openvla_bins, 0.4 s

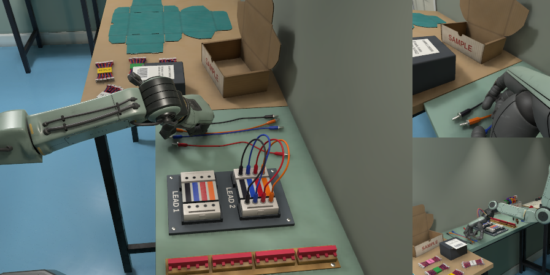R -64 -21 996, -27 50 82, 78 -40 49, 18, tips 22 30 129, 23 83 130, 8 52 89, -13 48 80. Base. Camera 633, 1 -77 -64

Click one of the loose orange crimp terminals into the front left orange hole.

125 126 136 128 128 128 42 128 128 128 128 128 128 128 128 128 128 128 128 128 128 128
